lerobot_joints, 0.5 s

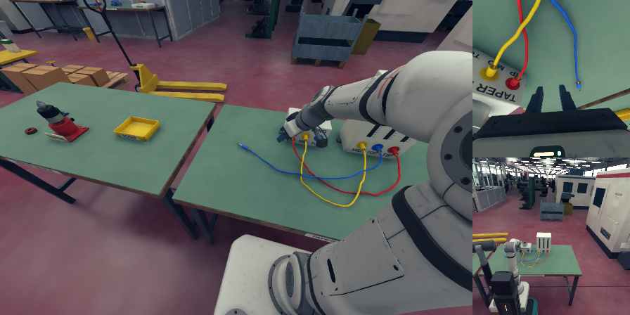R joints -5 -1 122 29 40 -62, 497 108 890, 32 34 -88, -74 67 -1, 32. Torso joints 280. Base. Camera -1 170 1308, 63 17 -76, 26 -97 0
{"j1.pos": -5.0, "j2.pos": -0.6, "j3.pos": 122.5, "j4.pos": 28.6, "j5.pos": 40.4, "j6.pos": -62.4, "grip.pos": 29, "t1.pos": 280.3, "forward.pos": 0.0, "left.pos": 0.0, "turn_left.pos": 0.0}

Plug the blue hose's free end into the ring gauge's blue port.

{"j1.pos": -18.1, "j2.pos": 6.0, "j3.pos": 118.2, "j4.pos": 30.6, "j5.pos": 38.5, "j6.pos": -64.4, "grip.pos": 29, "t1.pos": 280.3, "forward.pos": 0.0, "left.pos": 0.0, "turn_left.pos": 0.0}
